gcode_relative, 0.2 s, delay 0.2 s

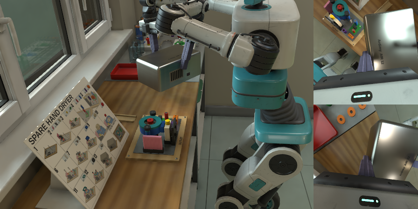R 508 -173 210, -7 5 -100, -82 56 9, 0. L 352 -72 207, 24 21 -95, 81 -58 8, 0. Base. Camera 72 1189 764, 27 -82 -50, -96 -27 -8

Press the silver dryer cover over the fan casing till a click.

T1 G91 G1 X0.0 Y0.0 Z0.0 A0.0 B0.0 C0.0 S0.3
M100 (base) 0.0 0.0 1.3
